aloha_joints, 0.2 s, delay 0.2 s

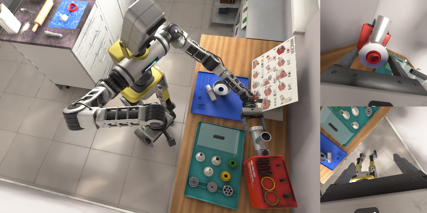R joints 148 42 -125 94 -49 97 -138, 404 -230 1259, 0 0 -100, 0 -100 0, 110. L joints 49 23 -43 34 -22 46 -108, 689 185 961, 72 -70 3, -69 -70 15, 89. Torso joints 475. Base. Camera 627 -367 2076, -35 25 -90, 73 68 -9
[0.847, 0.397, -0.757, 0.591, -0.384, 0.804, -1.893, 0.81, 2.591, 0.728, -2.181, 1.646, -0.861, 1.687, -2.414, 1.00, 0.475, 0.000, 0.000, 0.000]

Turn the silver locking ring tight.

[0.860, 0.419, -0.836, 0.605, -0.291, 0.789, -1.639, 0.45, 2.592, 0.726, -2.180, 1.643, -0.859, 1.689, -2.415, 1.00, 0.474, 0.000, 0.000, 0.000]
